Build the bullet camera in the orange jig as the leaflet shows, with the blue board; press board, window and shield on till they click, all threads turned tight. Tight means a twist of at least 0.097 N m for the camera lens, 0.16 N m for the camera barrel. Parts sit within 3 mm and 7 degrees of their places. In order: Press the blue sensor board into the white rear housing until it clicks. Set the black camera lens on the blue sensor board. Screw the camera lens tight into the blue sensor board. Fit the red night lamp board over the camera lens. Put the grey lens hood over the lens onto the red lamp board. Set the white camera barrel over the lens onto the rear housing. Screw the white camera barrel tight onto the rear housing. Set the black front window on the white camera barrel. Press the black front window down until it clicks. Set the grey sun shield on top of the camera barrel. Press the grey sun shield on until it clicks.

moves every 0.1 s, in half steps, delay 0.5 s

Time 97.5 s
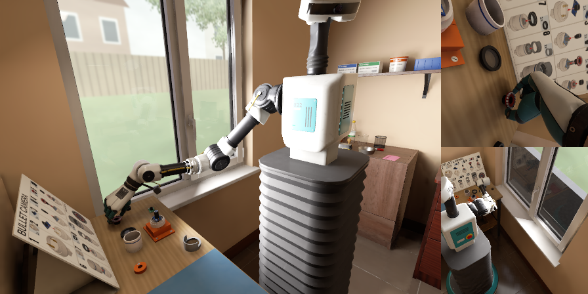C516 R387623434456588519460500408025t515518624i515572626m507544574r490540566l479539560e492576473

R514462498501496501500m500500497r500500497
R530444494500488500500m500500497r500500497l500500498
R550434489500478500500m500500497r500500497l500500498
R568432485500468500500
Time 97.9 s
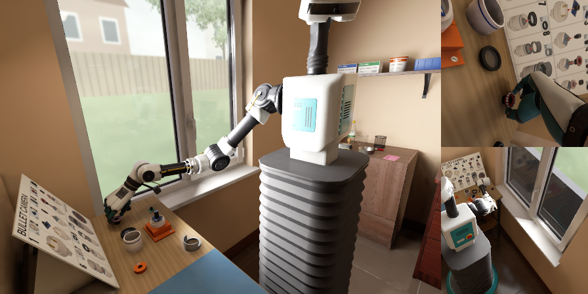C516 R387622434456588519460500408023t515519624i515570625m507544571r490540563l479539557e492576474

R584436481500462500500m500500497r500501497l500501498
R590442479500460500500
R591448477499460499500
R596454476500460497500m500501498r499501499l500501498
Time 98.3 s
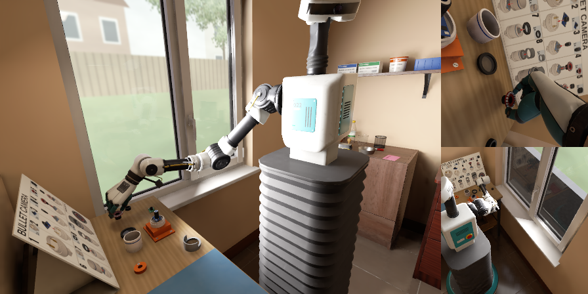C516 R394611433454588514471500404022t515519624i515570625m507544567r490540560l479540554e493576481

R597462477500460497500
R598470476499460499500
R588486477499468499500r500502499
R570506481500478497500
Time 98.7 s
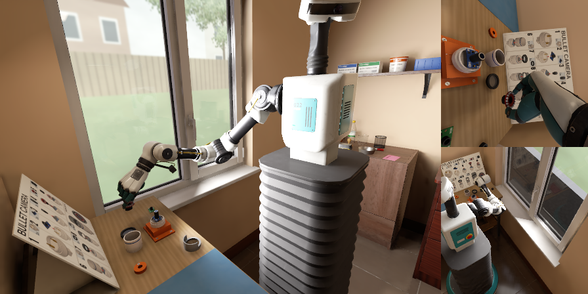C516 R410601428451587502495500400022t515519624i515570625m507544565r490541557l479541552e496574496

R543518487
R520516492500496500500t501509499i502491498
R504508496500498500500t500506499i501494499l500500501
Rt500504499i501496499m500500501r500499501
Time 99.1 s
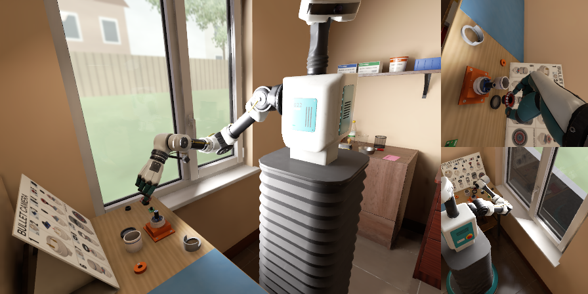C516 R429595423452587490521500402023t515519624i515570625m507545563r490542556l478542551e498568508

Rm500500502r500499502l501499502
Rm500500503r500499502l501499502
Rr500499502
hold
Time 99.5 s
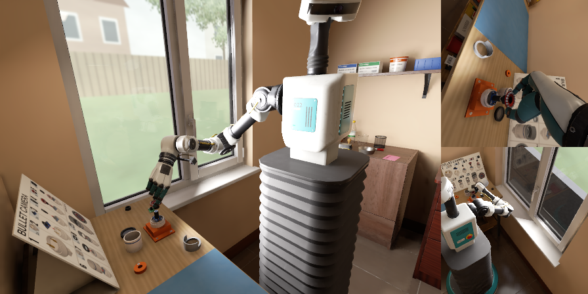C516 R435599422453588488526500403024t515519624i515570625m507545563r490543556l478542551e500570509

hold
hold
hold
hold
R501500499
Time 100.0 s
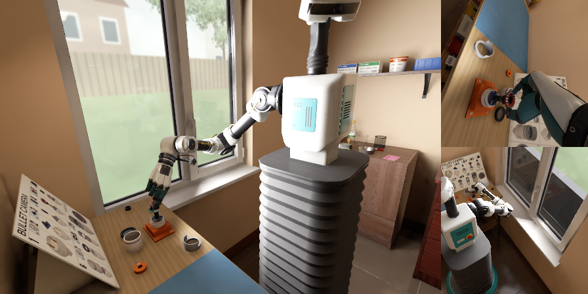C516 R435599422454588488526500403024t514518624i515570625m507545566r490541559l479541553e500570508

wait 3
R502500496499500499500
R500504494497500497500
R500506494
R500506497
R501508499
R501508499
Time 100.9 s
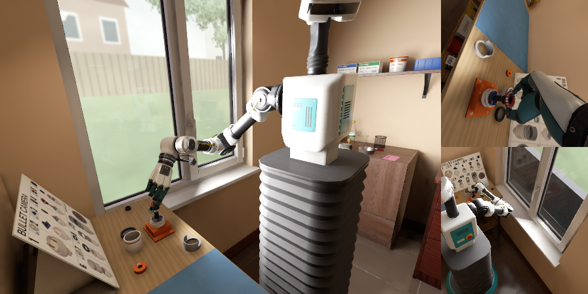C516 R435599422454588487526500403024t514518624i515570625m507545566r490541559l479541553e500570508

R501508499
R501508499
R501508499
R503508497
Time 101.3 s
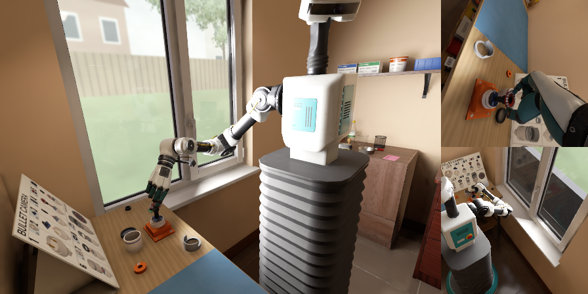C516 R434601421455588486526498403024t514518624i515570625m507545566r490541559l479541553e501572507

R503508497
R501510499t501505500m500499501l500500501
R501508499
R501508499
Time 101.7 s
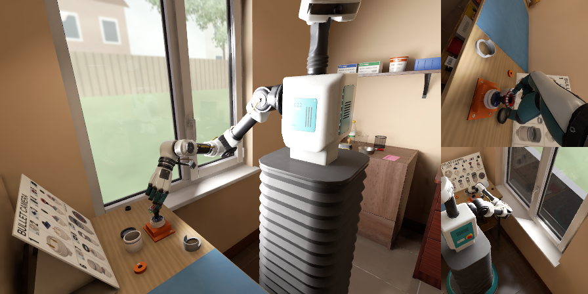C516 R434603421455588486526498403024t514518624i515570625m507545566r490541559l479541553e502573506

R501508499
R501508499
R501506499
R501504499
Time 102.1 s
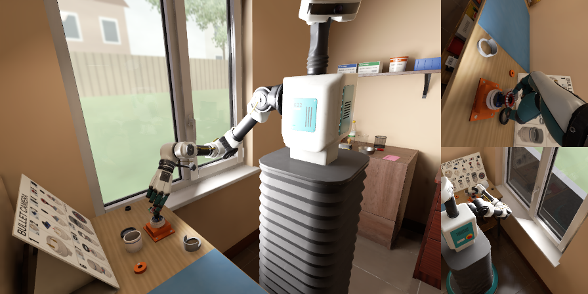C516 R434606421455588486526498403024t515518624i515570625m507544567r490541559l478541554e503574505

R501502499
hold
hold
Rt501503500i500497500
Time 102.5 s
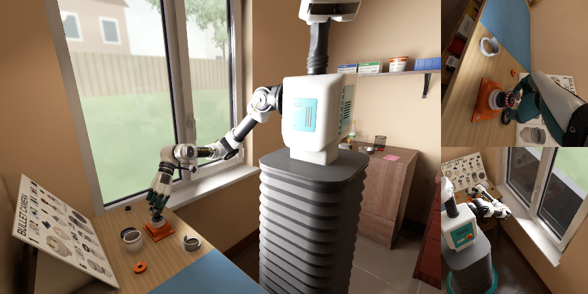C516 R434608421455588486526498403024t515518624i515570625m507544567r490541559l478541554e504575504

Rt500501500i500499500
R501498499t500498500i500502500
R501494499t500496500i500504500
R501484499t500494500i500507500m500500502r500500501l500500501
R499474501t500497500i500507500m500500504r500500503l501499503
R484462512m500500505r500500503l501499504
R468458527500504500500t501501500m499500504r500500503l501499503
R443472548500512500500m499500503l500500502
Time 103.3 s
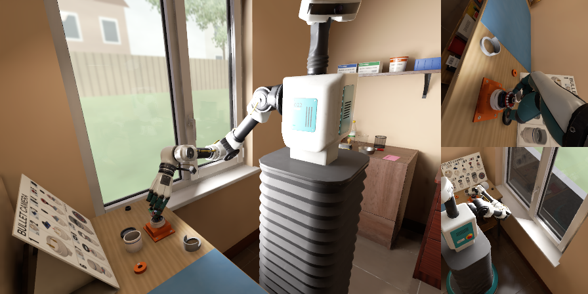C516 R434609421455588486526499403026t514517624i515572625m507544567r490541559l478541554e504576504

R427494563500516500500r500500502l500500502
R420510570501518501500m500500501r500500502
R420518570501518501500
R422522568501518501500r500499501
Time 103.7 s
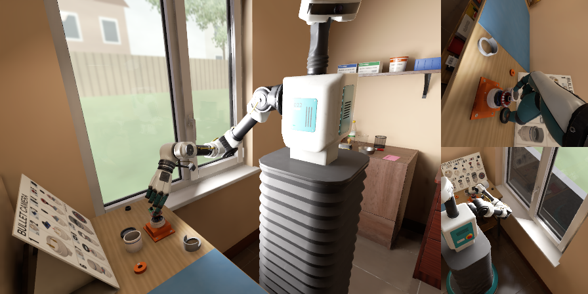C516 R431602424454588487525499403033t515513624i515579625m507544572r490541563l479539558e500569509

R422526568501518501500r500499501
R420528567501518501500
R426528564501516501500
R438524553501512501500
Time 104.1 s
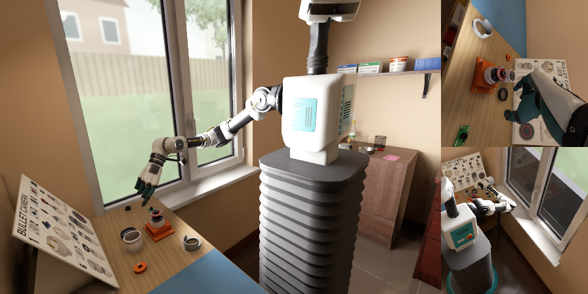C516 R417603437453588492514499401033t515514624i515580625m506543574r490541565l479539559e495560514

R456518538
R477510522501502501500
R491502511
hold
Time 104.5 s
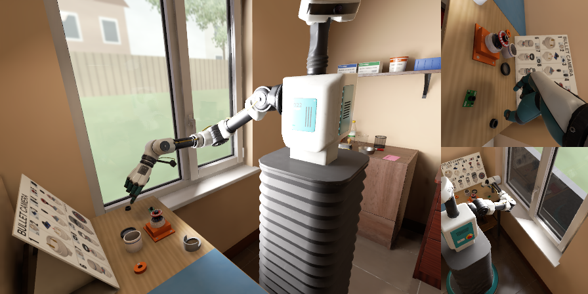C516 R400609452453588499502499400033t515514624i515580625m506543574r490540566l479539560e491560509

hold
R501496499
hold
hold
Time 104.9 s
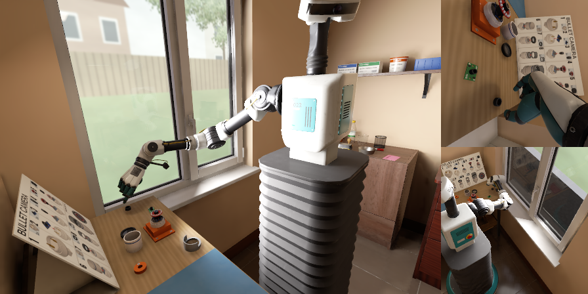C516 R391613459452588501498500400033t515514624i515580625m506543574r490540566l479539560e488561505

hold
hold
hold
R504494502
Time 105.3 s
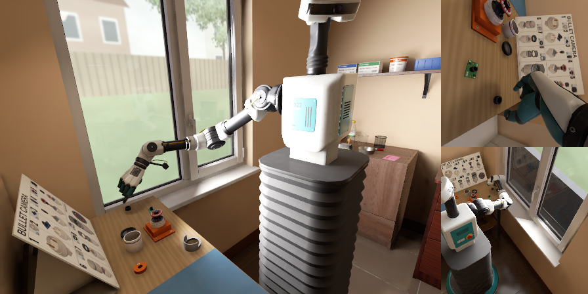C516 R391613459452588501498500400033t515514624i515580625m506543574r490540566l479539560e488561504

hold
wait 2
R497508497t500505500i500495500
R493522498
R492538500t500501500i500499500
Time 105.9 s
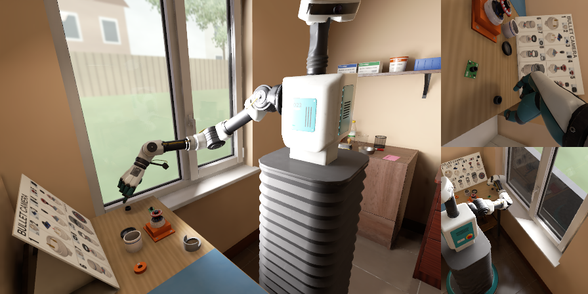C516 R391613460452588501498500400033t515514624i515580625m506543574r490540566l479539560e488561505

R492546500t500505500i500496500m500500499r500500499l500500499
R496540498t500499500i500500501m500500501r500500501l500499500
R501528499t500504500i500496500m501500500r500500499
R504514499t499500500i500499500m500500501r500500501
R504506502i500500499
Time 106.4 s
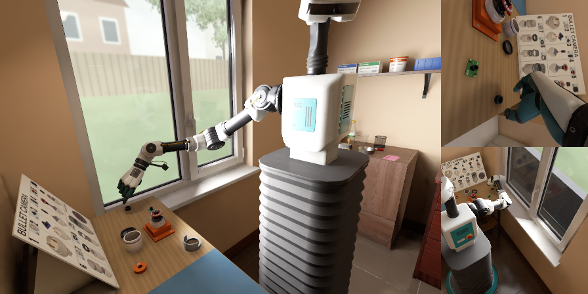C516 R389618460452588501498500400027t515518624i515576625m506543574r490540566l479539560e487563500

Rt500499500i500501500
hold
hold
Rt500505500i500495500
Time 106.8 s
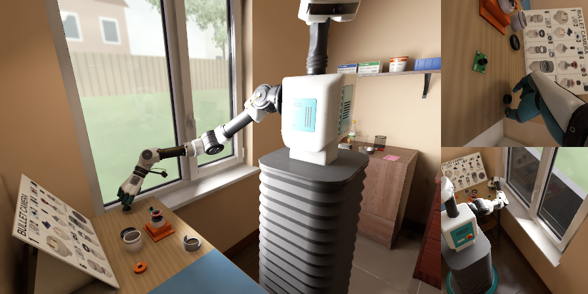C516 R388625459452588501498500400023t515520624i515573626m507543574r490540566l478539560e487565495

hold
Rt500505500i500495500
Rt500505500i500495500
Rt500504500i500495500
Rt500504500i500495500
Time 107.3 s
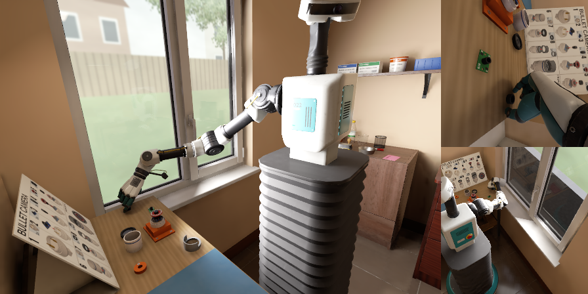C516 R388626460452588501498500400021t515522625i515572626m506543574r490540566l478538560e487565495

Rt500505500i500495500
Rt500505500i500495500
Rt500502499i500497499
Rt501506498i501493498m500500498r500500498l501501499
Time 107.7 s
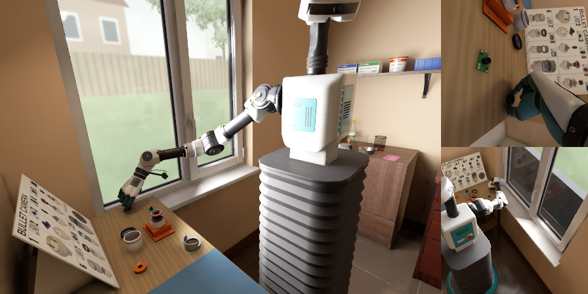C516 R388626460452588501498500400013t515527625i516567626m506543574r490540566l478538560e487565495

Rt501510497i502489497m500500497r500500497l501500497
Rt501512497i501489497m500500497r500500497l501500497
R503490497t501512497i501488497m500500497r500500497l501500497
R506480497m500500497r500500497l501500497
R517466489m500500497r500500497
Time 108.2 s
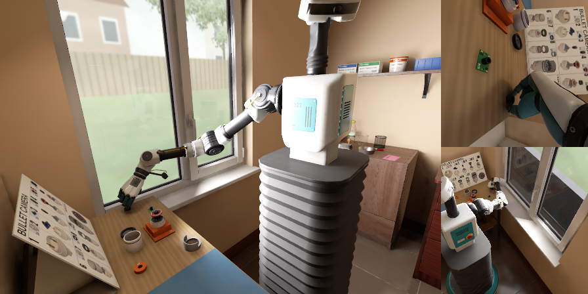C516 R388626460452588501498500400009t515529624i516563626m506544573r490540565l479539559e487565495

R536454474500496500500i502489496m500500497r500500497l500500498
R557448455499492501500
R574446441499486501500m500500497r500501497l500501498
R585450433500482500500
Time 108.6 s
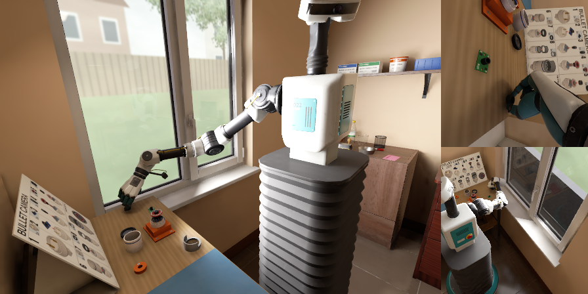C516 R389624459452588501498500400009t515529624i515562626m506544569r490540561l480539555e487565496

R587452432500482500500t501513497m500500497
R586456430499482499500r499501499l500501499
R586460430499482499500
R587462429499482499500t501512497m500501499
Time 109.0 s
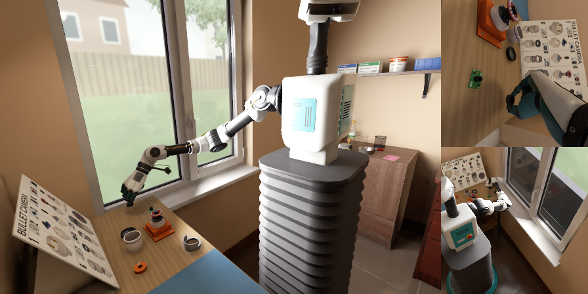C516 R399615451451587498503500400009t515529624i516562625m506544567r491540559l479539553e492564507

R587466429500484500500m500501499r500501499l500501499
R577474439501488499500
R562486450501492499500
R539496466
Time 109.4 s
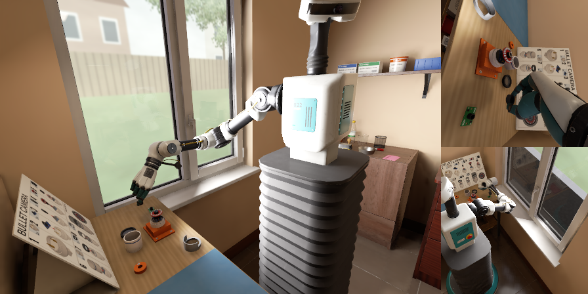C516 R416606437452587492516500401009t515530625i516563625m506544564r490541557l479541552e496563513

R519504482499498499500
R506506495
hold
hold
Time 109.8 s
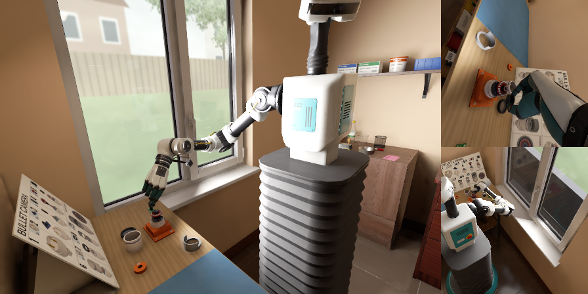C516 R433601423453588488525500403009t515530625i516563625m506545563r490542556l478542551e500569509

hold
hold
hold
hold
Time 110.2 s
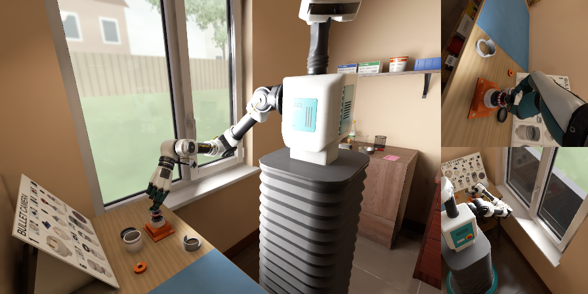C516 R434602422454588487525499403009t515530625i516563625m506545563r490542556l478542551e502572507

hold
hold
hold
R500498497
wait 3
R501498499
R502502496501500501500
R500506494
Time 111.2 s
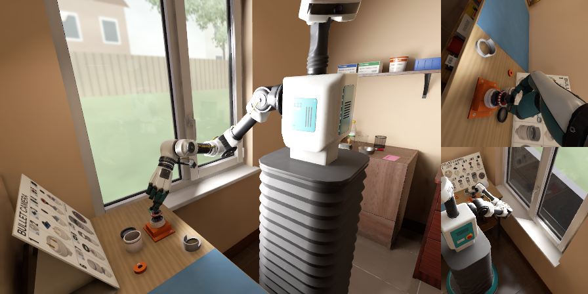C516 R434602422454588487526499403009t515530625i516563625m506545563r490542556l478542551e502572507

R502508496
R501508499
R501508499
R501506499
R501504499
hold
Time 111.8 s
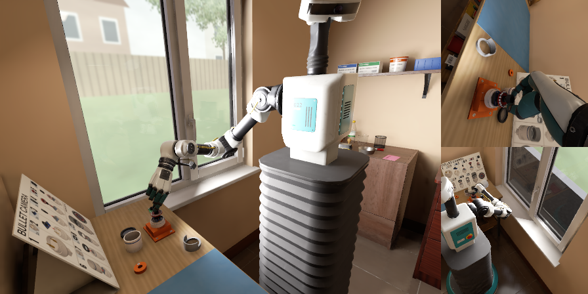C516 R434604421453588488526500403009t515530625i516563625m506545563r490542556l478542551e503574505

R501500499
hold
hold
Rt501506499i501494499
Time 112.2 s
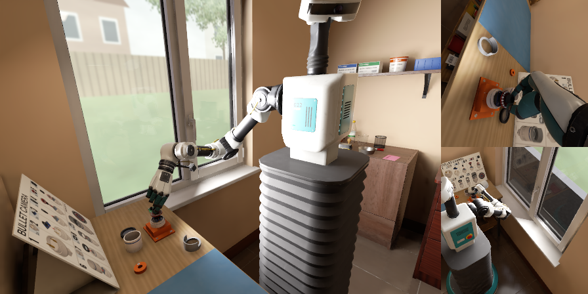C516 R434606421453588488526500403009t515530625i516563625m506545563r490542556l478542551e504575505

R501498499t501500500i500499500
Rt500498500i500502500
R501494499t500496500i500504500
R501484499t500490500i500511500m500500502r500499502l500499501
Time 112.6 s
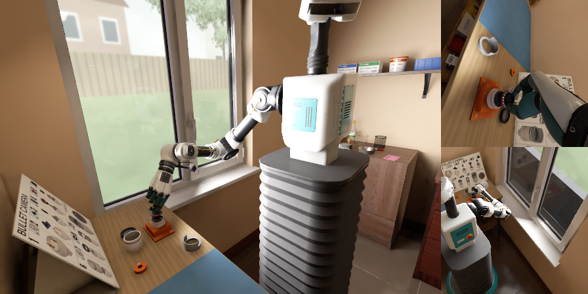C516 R434606421453588488526500403009t515530625i516563625m506545563r490542556l478542551e504575505

R500474494t500479499i500522499m500500504r500497503l500498505
R491464478499498501500t500477500i500524500m500500506r500499506l500499504
R477464458496496501500m500500506r500500504l501498504
R464490435494496503500m500500506r500499503l501499504
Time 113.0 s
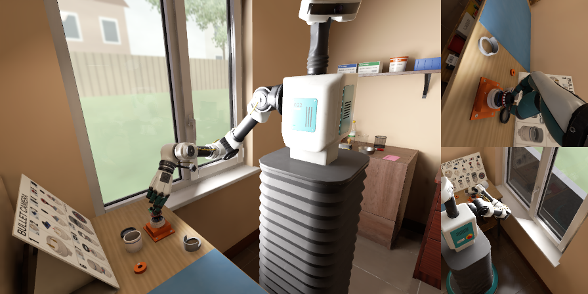C516 R434606421453588488525500403012t515527625i515564625m506545563r490542556l478542551e504575505

R457518422494496503500m500499505r500500502l501499504
R465530431494498503500r500500502
R476526451496498501500r500500502
R489516474r500500502
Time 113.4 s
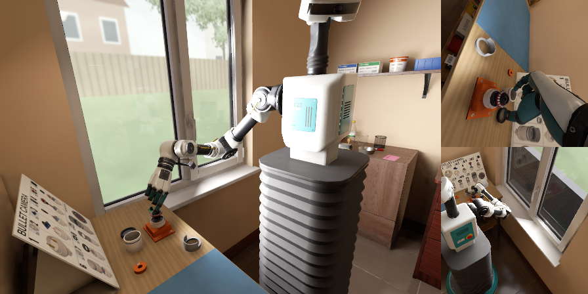C516 R432600417453587486527499404049t515503625i515591626m506545569r490540562l478540555e501576500

R496504490
R500498497
hold
hold
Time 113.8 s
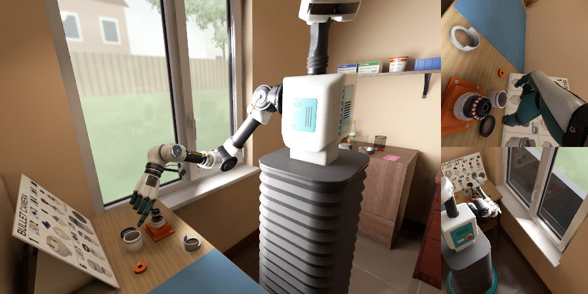C516 R425604404453586482529496404052t515501625i515592626m506544574r490540564l479539559e500582479

hold
hold
hold
hold
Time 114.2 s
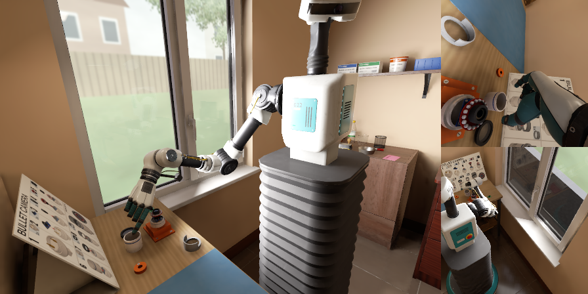C516 R423606402453586481529495404052t515501625i515592626m506544574r490540565l479539559e500582476

R504496502
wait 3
R497500497503500497500t500503500i500497500
R490504495505500490500
R486508494508500482500t500500499i500501500
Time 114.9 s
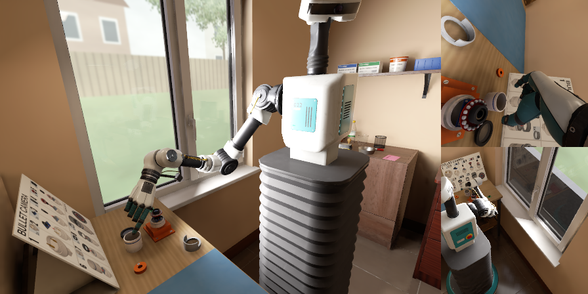C516 R423606402453586481529495404052t515501625i515592626m506544574r490540565l479539559e500583477

R485510492511500473500t500503500i500496500m500500499
R485512492512500469500t500501500i500499500m500500501
R485512492514500465500t500504500i500496500m499500500
R489514494514500465500t500500499i500501500m500500501
R493514496512500469500t500499500
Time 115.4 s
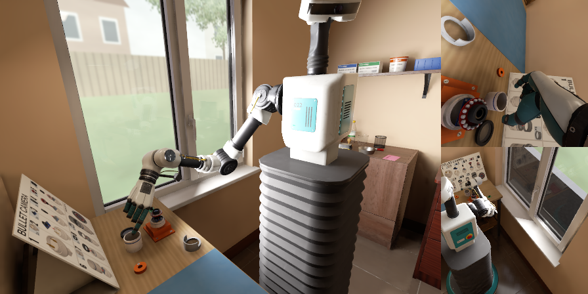C516 R422607402457589483529496404048t515503625i515590626m506544574r490540565l479539559e497581473

R496512498511500476500
R499508499509500483500
R501504499506500489500
R503506500505500490500
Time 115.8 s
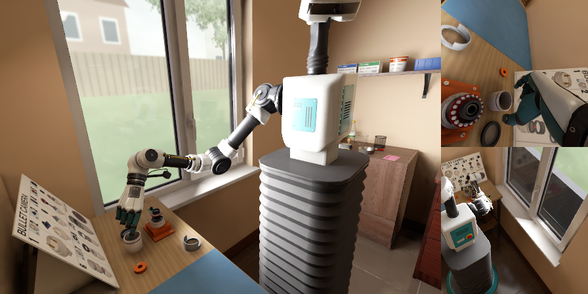C516 R419611401479597491528498404045t515506624i515588626m506544574r490540565l479539559e489573460

R503516500503500492500
R503522500
R503518500
R503508500
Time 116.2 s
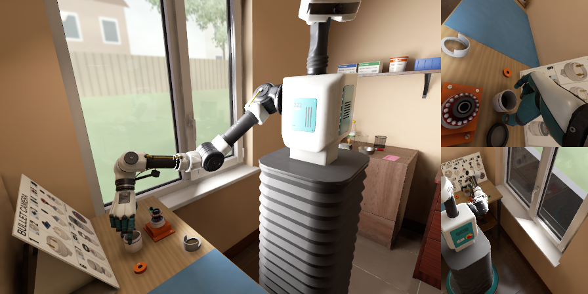C516 R418614400495600498528500404047t515504624i515589626m506544575r490540565l479539559e484566453

hold
hold
R503496500
hold
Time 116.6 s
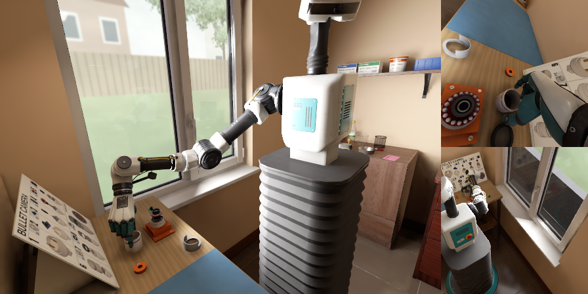C516 R418619400500600500528500404047t515504625i515589626m506544575r490540565l479539559e483564450

hold
hold
Rt500504500i500497500
hold
Rt500504500i500496500
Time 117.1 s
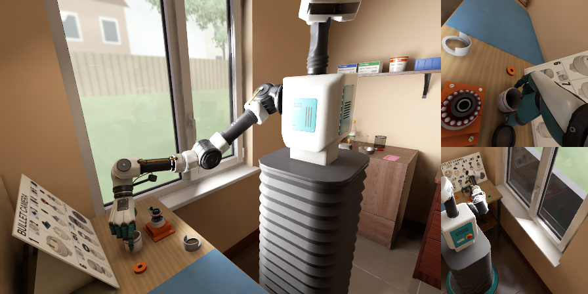C516 R418620400500600500528500404047t515504625i515589626m506544575r490540565l479539559e483564450

Rt500504500i500496500
Rt500504500i500496500
Ri500496500
Rt500503500i500496500
Rt500503500i500496500
Rt500503500i500495500
Rt500504500i499500500
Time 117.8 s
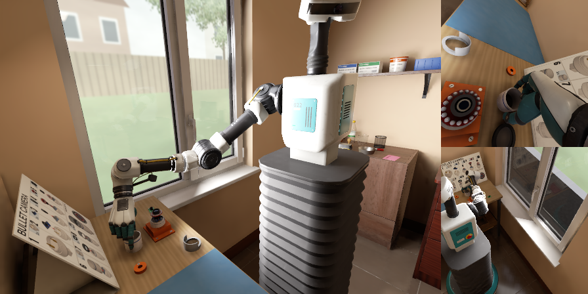C516 R418620400500600500528500404038t515510625i515583626m506544575r490540565l479539559e483564450

Ri500495499m500500499
Rt501510499i501489498m500500497r500501498l500501498
Rt501515498i502483497r500500497l501500497
Rm500500497r500500497l501500497
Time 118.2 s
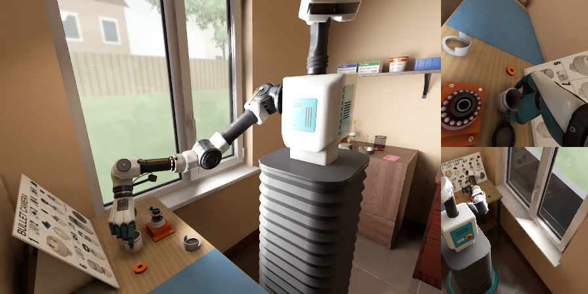C516 R418620400500600500528500404034t515512625i515579626m506544575r490540565l479539559e483564450

R503490500t501517498i501484498m500500497r500500497l501500497
R503482500m500500497r500500497
R506466503m500500497r500500497l500500498
R508446506500498500500m500500497r500500497l500500498
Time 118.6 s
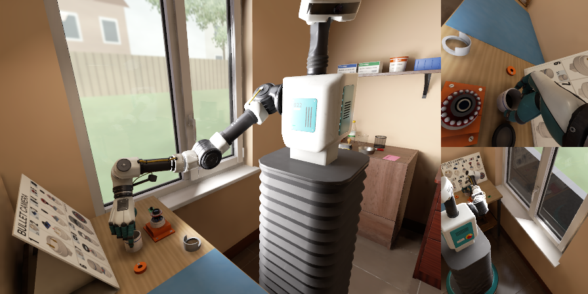C516 R418620400500600500528500404032t515514625i515577625m506544572r490540564l479539558e483564450

R514426515500494500500
R520412525500490500500m500500497r500501498l500501498
R531410539501488499500
R541416552501488499500
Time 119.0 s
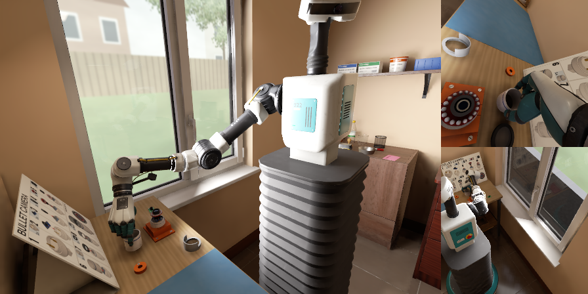C516 R418616400500600500528500404032t515514625i515577625m506544568r491540560l479539554e483564451

R548432562501488499500m500501498r499501499l500501499
R553456571500488497500
R546486561500490497500
R533512541t500517497r500502499l500501499
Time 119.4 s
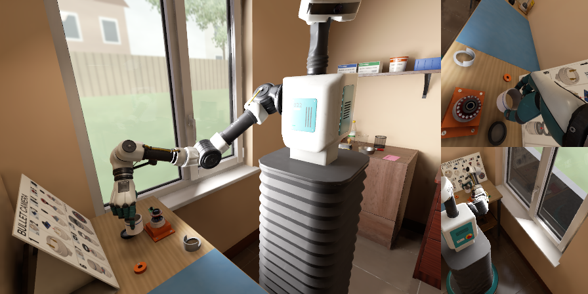C516 R423598407499600500535500406032t515514625i515577625m506544565r491541557l479540552e482566458

R518522519
R508516506
R503508500
hold
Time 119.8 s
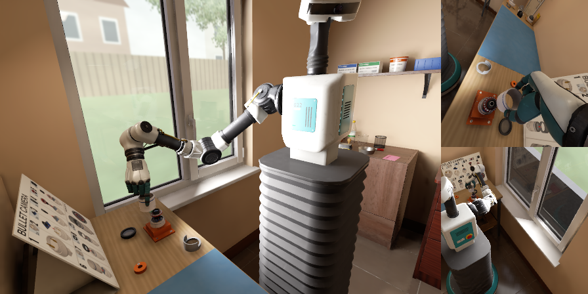C516 R432591419499600500542501409032t515514625i515577625m506545563r490541557l478541551e484567477

hold
hold
hold
hold
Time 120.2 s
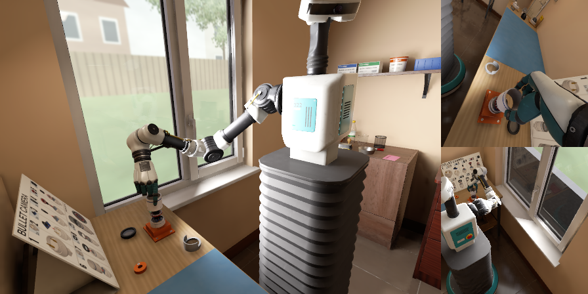C516 R434595421500600500542500409032t514515624i515578626m506545563r490543556l478542550e485569481

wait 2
R504496499
R507500499
R508504500499500501500
R506506500
R503506500
R503508500
R503508500
